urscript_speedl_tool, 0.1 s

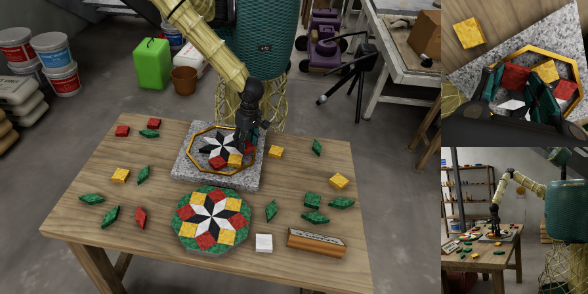R 100 767 829, 0 100 1, -83 0 -56, 49. Base. Camera 852, 0 69 72, 100 -1 0

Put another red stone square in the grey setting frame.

speedl(in_tool([-0.011, 0.015, 0.028, 0.00, 0.00, 0.00]), a=5)
rq_move(167)
set_base([0.000, 0.000, 0.00])
